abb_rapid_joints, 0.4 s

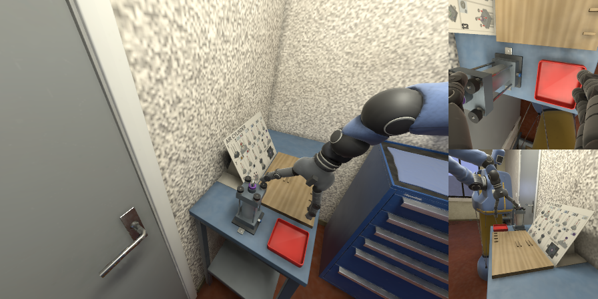R joints 127 50 -118 138 -54 10 -69, 561 -128 173, 13 33 -94, -33 -88 -35, 152, tips 0 -95 175, 15 91 178, -15 91 178. Torso joints 634. Base. Camera 142 12 619, 81 17 -55, 20 -98 0
MoveAbsJ [127.1,49.5,-117.5,138.3,-54.1,9.7,-69.2], vmax, fine, tool0;
g_MoveTo 152.3;
Set_thumb [0.0,-95.4,174.9];
Set_index [15.2,90.9,177.9];
Set_middle [-15.2,90.6,178.0];
Set_torso [633.9];
Set_base [0.0,0.0,0.0];

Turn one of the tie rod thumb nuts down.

MoveAbsJ [127.8,52.1,-117.6,140.4,-55.5,9.7,-69.5], vmax, fine, tool0;
Set_thumb [0.0,-90.0,177.1];
Set_index [15.2,91.0,177.6];
Set_middle [-15.2,90.8,177.6];
Set_base [-0.1,0.0,0.0];
